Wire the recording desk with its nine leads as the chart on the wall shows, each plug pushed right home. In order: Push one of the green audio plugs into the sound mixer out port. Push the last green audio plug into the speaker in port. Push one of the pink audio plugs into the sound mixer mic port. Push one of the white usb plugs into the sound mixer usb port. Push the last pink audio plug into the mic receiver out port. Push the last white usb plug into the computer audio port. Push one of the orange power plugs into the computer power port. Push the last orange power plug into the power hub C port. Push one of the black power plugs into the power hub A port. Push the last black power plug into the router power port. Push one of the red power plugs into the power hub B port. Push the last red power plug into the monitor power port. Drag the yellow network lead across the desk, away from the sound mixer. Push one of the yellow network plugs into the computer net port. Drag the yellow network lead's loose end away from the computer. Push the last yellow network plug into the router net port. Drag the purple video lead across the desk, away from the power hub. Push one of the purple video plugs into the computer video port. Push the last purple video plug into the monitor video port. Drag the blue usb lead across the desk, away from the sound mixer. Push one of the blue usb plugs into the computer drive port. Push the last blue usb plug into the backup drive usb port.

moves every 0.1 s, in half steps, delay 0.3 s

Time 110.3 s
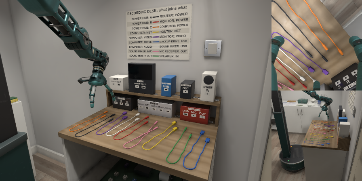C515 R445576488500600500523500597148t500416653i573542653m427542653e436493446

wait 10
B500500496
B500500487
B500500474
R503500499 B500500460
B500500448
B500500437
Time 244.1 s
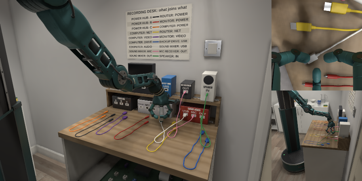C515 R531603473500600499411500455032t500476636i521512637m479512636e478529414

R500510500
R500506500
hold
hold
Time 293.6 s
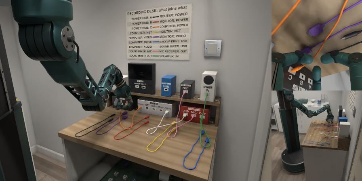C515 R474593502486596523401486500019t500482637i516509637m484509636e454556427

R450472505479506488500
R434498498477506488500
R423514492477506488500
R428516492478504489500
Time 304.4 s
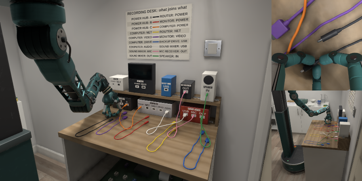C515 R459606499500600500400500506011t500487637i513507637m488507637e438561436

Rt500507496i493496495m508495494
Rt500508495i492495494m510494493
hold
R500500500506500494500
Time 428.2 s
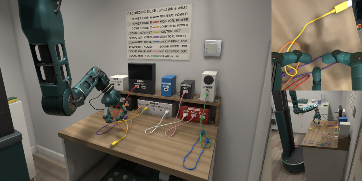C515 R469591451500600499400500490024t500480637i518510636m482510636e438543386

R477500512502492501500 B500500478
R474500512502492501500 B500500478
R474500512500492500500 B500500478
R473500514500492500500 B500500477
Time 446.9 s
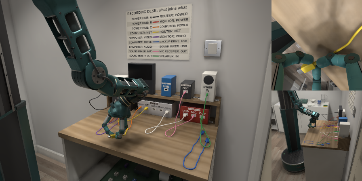C515 R475598423482596477598515486011t500484637i508504632m485508637e463522387

R511506525515466486500
R508504526515466486500
R508502526516466489500
R508502526516466489500
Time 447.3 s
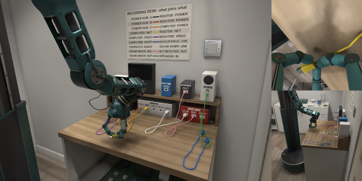C515 R477599426491598482600509502011t500484637i508504632m485508638e462522388

R507502527514464488500
R504500528513464489500
R501498529513464489500
R500496528513464489500
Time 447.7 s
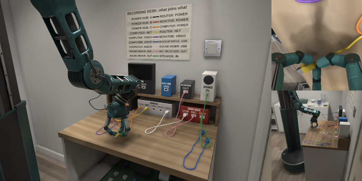C515 R479600432505600494596497529011t500484637i508504632m485508638e459522388

R500496528512464488500
R497494528511464490500
R497492528511462490500
R495492527511462490500
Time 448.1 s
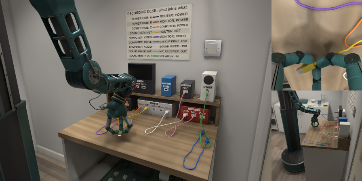C515 R480600439513599505584486552011t500484637i508504632m485508638e457522389

R494492526510462492500
R491490527508462491500
R491490527508462491500
R489490526508462491500
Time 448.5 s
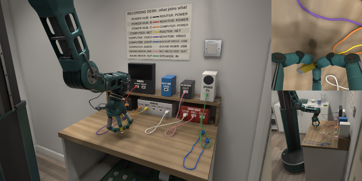C515 R479598444517597515569478569011t500484637i508504632m485508638e455522389

R488490523506462490500
R486488524505460491500
R485488521505460491500
R485488521503462490500
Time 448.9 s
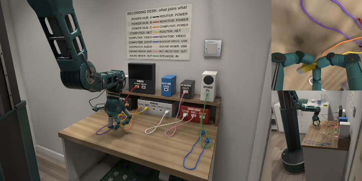C515 R477596450517595526543469585011t500484637i508504632m485508638e453523389

R483488520503462490500
R483486520502462492500
R483486518501462491500
R482488515502462489500
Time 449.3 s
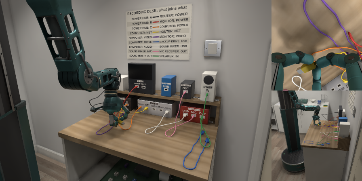C515 R474594455515593533519465592011t500484637i508504632m485508638e451523389

R480488514502462489500
R480486514499462490500
R480486514497462489500
R479486511497462489500
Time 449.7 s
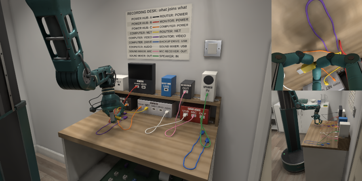C515 R470591459511592538488463592011t500484637i508504632m485508638e449523389

R480486509497462489500
R482486508497462489500
R482486508497462489500
R481484505496464488500
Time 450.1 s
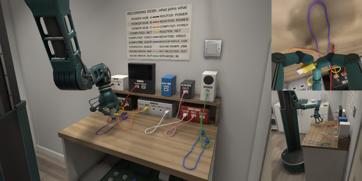C515 R466588461508592539464466587011t500484637i508504632m485509638e447523389

R481484505494464487500
R482484503494464487500
R484484504494466487500
R483484501492466486500
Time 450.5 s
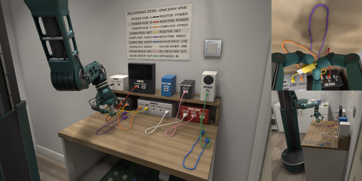C515 R462585463504592538439472574011t500484637i508504632m485509638e446523388

R486484501492466486500
R485484498492466486500
R487482499492466486500
R487482499491468483500
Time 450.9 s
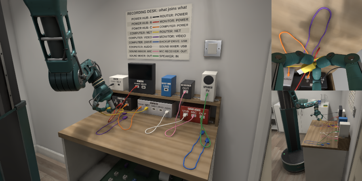C515 R459582463504594534421482558011t500484637i508504632m485509638e444524388

R488482497490468482500
R489480496490468482500
R489478496489470484500
R491478495490470482500
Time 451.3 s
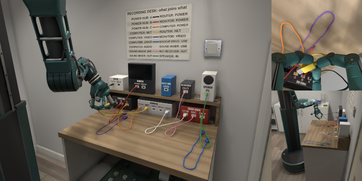C515 R456579463506595530408494538011t500484637i508504632m485509638e442524387

R491480495491472483500
R495488497493482489500
R498494499
hold
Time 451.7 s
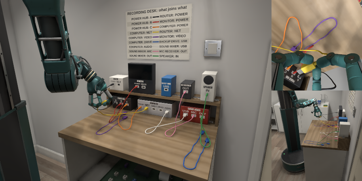C515 R454574462513596524402510514011t500484637i508504632m485509638e441524385

hold
R502516543502498501500
R504532586503494499500
R504538610503492499500
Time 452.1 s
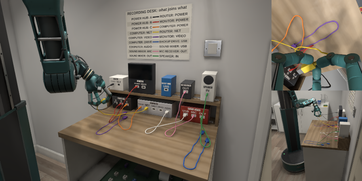C515 R453573462515596522401514508011t500484637i508504632m485509638e440524386

R504536603503492499500
R504522568
R504508525
R500500500
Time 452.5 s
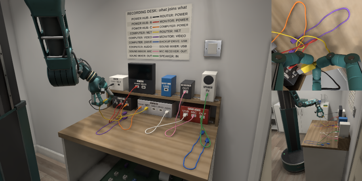C515 R454579478515596524401514504011t500484637i508504632m485509638e439518402

hold
hold
hold
R501500503
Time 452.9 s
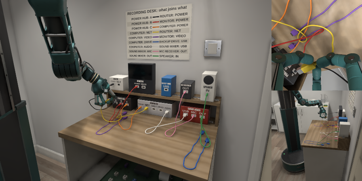C515 R455581484514596525401514503011t500484637i508504632m485509638e438516406

hold
Re499512497
Re499522497
Re499528497
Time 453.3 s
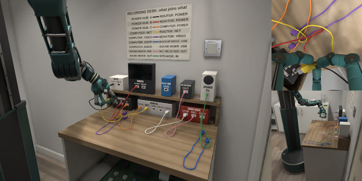C515 R454581484514596525401514503011t500484637i508504632m485509638e438516406

R499498502e499528497
Re499532497
Re499536497
Re500538500
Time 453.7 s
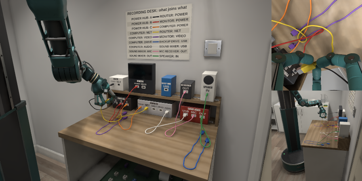C515 R454581484514596525401514503011t500484637i508504632m485509638e438520405

R501498498e500540500
Re499542502
Re499542502
Re500540504
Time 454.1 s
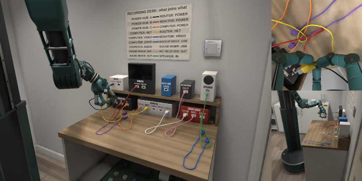C515 R454581484514596525401514503011t500484637i508504632m485509638e438527405

Re499538506
Re498538508
Re498538508
Re497538510
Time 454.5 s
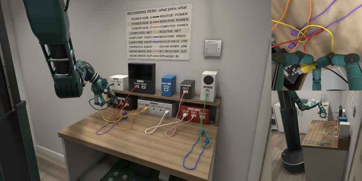C515 R454580484514596525401514503011t500484637i508504632m485509638e438537405

Re498538511
Re498538511
Re497536512
Re497536512
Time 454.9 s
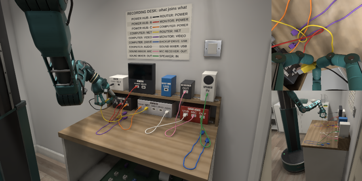C515 R454580484514596525401514503011t500484637i508504632m485509638e438543406

R500500500e496534514
R500502500e497532512
Re498524511
Re498516508
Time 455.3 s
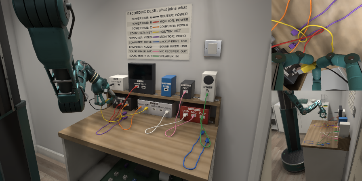C515 R454580484514596525401514503011t500484637i508504632m485509638e438553409

Re499512506
R500502500
hold
hold
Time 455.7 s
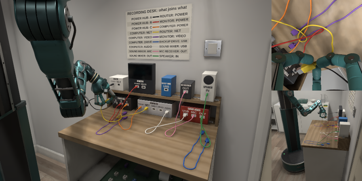C515 R454580484514596525401514503011t500484637i508504632m485509638e438556411

hold
R518510536501498498500
R535516574501496498500
R544520594501496498500
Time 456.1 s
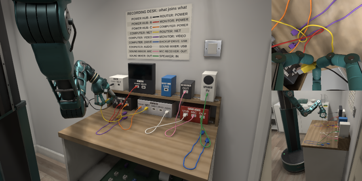C515 R454581484514596525401514503011t500484637i508504632m485509638e438557411

R542518590503494499500
R539516579
R532510568503496499500
R527506556
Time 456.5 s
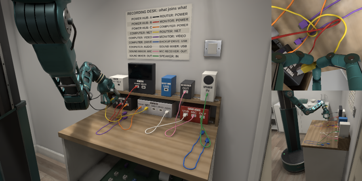C515 R462584500515596526401515500011t500484637i508504632m485509638e440549422

R524502549
R522500541503500499500
R517498534
R515500525
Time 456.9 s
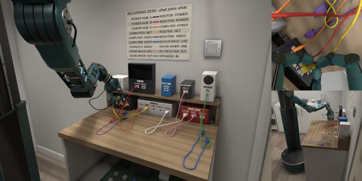C515 R467586511515595526401516499011t500484637i508504632m485509638e443542429

R513500522
hold
R501498505
hold
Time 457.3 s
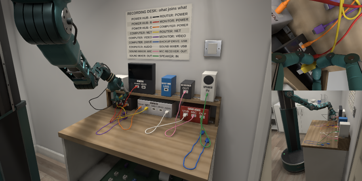C515 R471586518515595527401516499011t500484637i508504632m485509638e445533436

hold
hold
hold
R501500498
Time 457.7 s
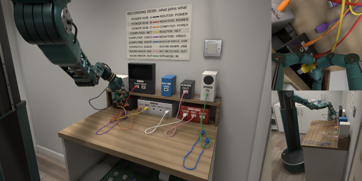C515 R472586519515595527401516499011t500484637i508504632m485509638e445532437

hold
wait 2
R500492500
R498486499
R499482497
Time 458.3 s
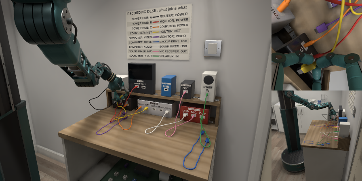C515 R472586519515595527401516499011t500484637i508504632m485509638e445532437

R499482497t500509495i498499500m512493492
R500480500
R500482500
hold
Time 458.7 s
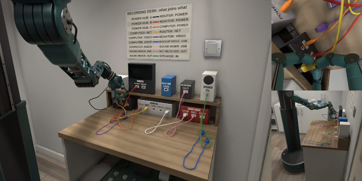C515 R472583518515595527401516499011t500484637i507504631m485509638e445533436

hold
R500498500
hold
hold
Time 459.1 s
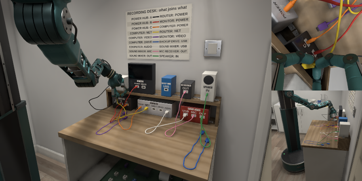C515 R471581519515595527401516499010t500484638i506503631m485509638e445532437

hold
hold
hold
R500496500
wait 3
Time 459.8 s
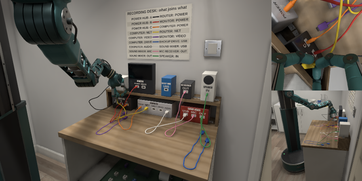C515 R471581519515595527401516499010t500484638i506503631m485509639e445532437

hold
hold
hold
hold
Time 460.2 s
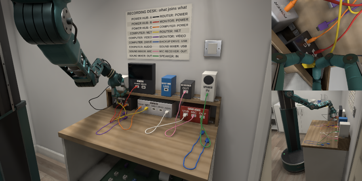C515 R471580519515595527401516499010t500485638i506503631m485509638e445532437

Rt500509494i499499500m513492491
hold
R499502497
R496506488
R490510478
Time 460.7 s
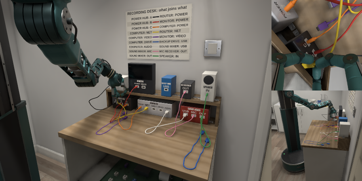C515 R471580519515595527401516499009t500485638i506503631m485509639e445532437

R482506468
R479490464497500501500
R483458469496500502500
R486432480492500505500
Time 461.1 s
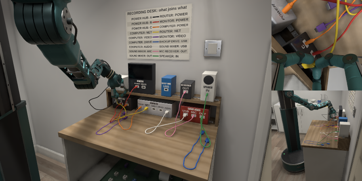C515 R470582516515595528401516499009t500485638i505503631m485509639e444537433

R483422490491500504500
R478428501491500504500
R471452518
R473478530
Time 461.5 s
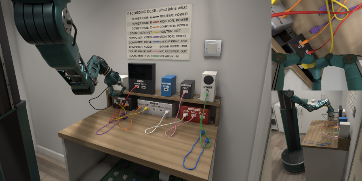C515 R467572510513596524401514498009t500485638i505503631m485509639e443537433

R490502536
R507512532
R510512518
hold
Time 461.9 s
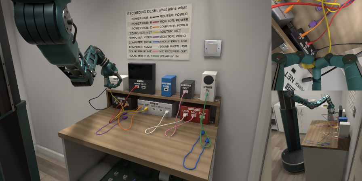C515 R461564514512597521401513498009t500484638i505503631m485509639e441528439

hold
hold
hold
R503498507504498498500
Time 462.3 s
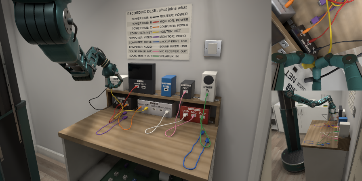C515 R463566517512597521401512498009t500484638i505503631m485509639e441526440

R506496510507498497500
R506496510509498496500
R506496510509498496500
R504496509
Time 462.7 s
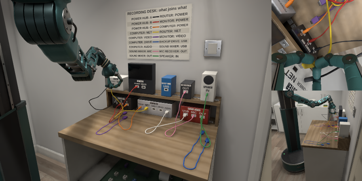C515 R463566518513597523401513497009t500484638i505503631m485509639e441527440

R503498507
R503500507
R504500505
hold
